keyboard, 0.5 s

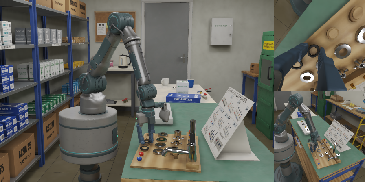R 66 498 1407, 7 100 3, 92 -8 39, 35. Base. Camera 528, 0 17 98, 100 0 0

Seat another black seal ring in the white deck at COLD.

> r11 x1
